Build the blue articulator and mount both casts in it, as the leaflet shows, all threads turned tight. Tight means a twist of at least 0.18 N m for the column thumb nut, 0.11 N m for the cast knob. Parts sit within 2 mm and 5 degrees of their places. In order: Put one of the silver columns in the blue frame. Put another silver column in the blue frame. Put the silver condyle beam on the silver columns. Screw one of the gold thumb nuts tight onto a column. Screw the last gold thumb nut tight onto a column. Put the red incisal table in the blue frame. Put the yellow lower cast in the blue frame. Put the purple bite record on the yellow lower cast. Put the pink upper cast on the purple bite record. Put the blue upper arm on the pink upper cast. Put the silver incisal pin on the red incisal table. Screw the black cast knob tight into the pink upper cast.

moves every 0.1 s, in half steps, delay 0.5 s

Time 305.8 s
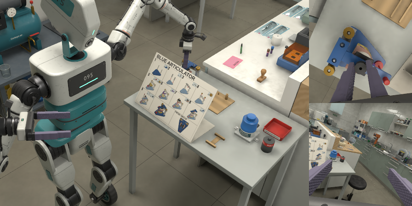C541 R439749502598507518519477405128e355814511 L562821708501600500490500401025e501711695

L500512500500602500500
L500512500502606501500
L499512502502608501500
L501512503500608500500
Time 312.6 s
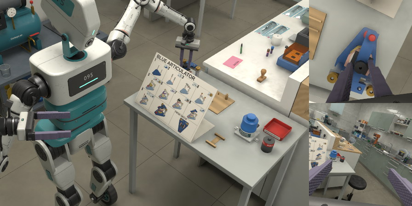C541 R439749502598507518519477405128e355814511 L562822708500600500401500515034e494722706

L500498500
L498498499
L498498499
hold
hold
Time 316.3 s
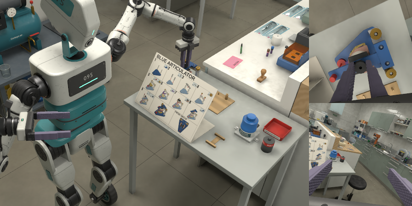C541 R439749502598507518519477405128e355814511 L562822708501600500586499552025e489735713

L499510497500604500500
L498510499500602500500
L500510500502596501500
L500510500502562501500
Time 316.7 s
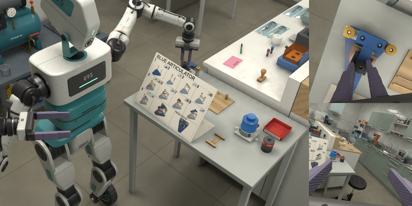C541 R439749502598507518519477405128e355814511 L562822708500600500595500469025e489738714

hold
L498506499
L498504499
L498502499
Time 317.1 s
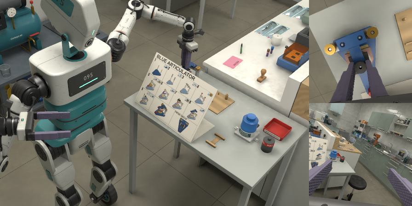C541 R439749502598507518519477405128e355814511 L562822708501600500555500416025e488740715

hold
hold
L498502499499500502510
L500502500499500502509
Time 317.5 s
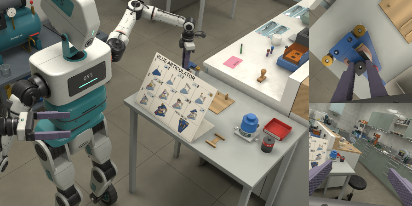C541 R439749502598507518519477405128e355814511 L562822708501600500522500402025e488741715

L500502500
hold
hold
hold
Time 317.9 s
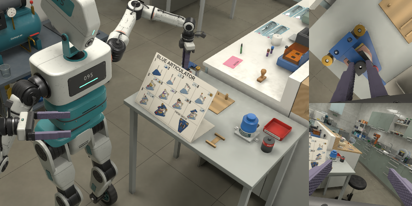C541 R439749502598507518519477405128e355814511 L562822708501600500522500402025e488741715

L500500500500494500500
L500500500500458500500
L500500500500418500500
L500500500500400500500
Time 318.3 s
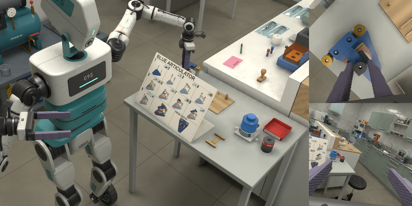C541 R439749502598507518519477405128e355814511 L562822707500600500522500402034e488741715

L500500500500398500500
L502500501500398500500
L502500501500396500500
L500500500501396498500
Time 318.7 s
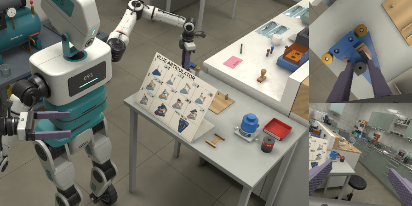C541 R439749502598507518519477405128e355814511 L562822707500600500534500406034e489740715

L500498500499398497500
L498498499498398499500
L500500500500396500500
L500502500499396502500
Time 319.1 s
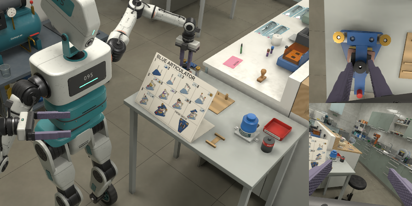C541 R439749502598507518519477405128e355814511 L562822707500600500590500456034e489738714

L500500500498398499500
L500500500498398499500
L500500500500398500500
L500500500500396500500
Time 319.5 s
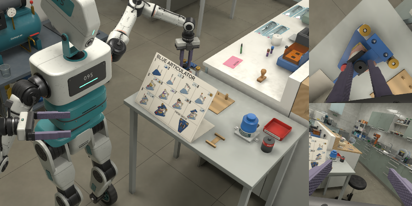C541 R439749502598507518519477405128e355814511 L562822708501600500595499532034e489735713

L500500500500396500500
L500500500498398499500
L500500500498398499500
L500498500498396499500
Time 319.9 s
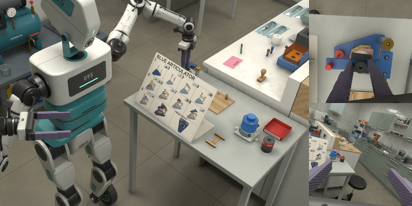C541 R439749502598507518519477405128e355814511 L562822708501600500545500589034e490731711

L500498500500396500500
L500500500500398500500
L500502500498398499500
L500500500498398499500
